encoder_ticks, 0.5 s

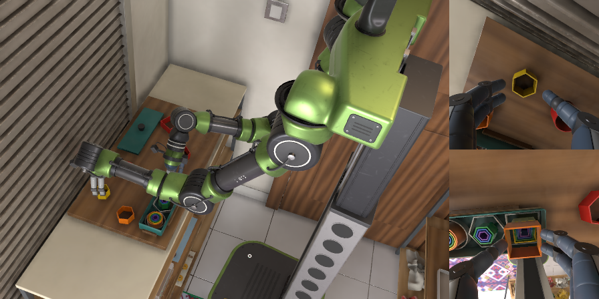R joints -34 13 92 34 -87 119, 456 86 935, 1 -2 -100, 14 -99 2, 47, tips 0 -33 145, 12 32 147, -12 31 147. L joints 8 27 68 37 -82 110, 657 228 922, -1 2 -100, 49 -87 -2, 54, tips 0 36 145, 12 -35 146, -12 -35 147. Torso joints 721. Base. Camera 6 901 2162, 22 -62 -75, -89 -44 11
1662,2194,3097,2431,1061,3406,47,0,-33,145,12,32,147,-12,31,147,2143,2356,2827,2471,1119,3299,54,0,36,145,12,-35,146,-12,-35,147,721,0,0,2048

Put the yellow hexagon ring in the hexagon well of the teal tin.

1666,2196,3087,2433,1066,3398,32,0,-24,144,12,25,146,-12,23,146,2144,2355,2791,2477,1155,3278,54,0,36,145,12,-35,147,-12,-35,147,721,0,0,2048
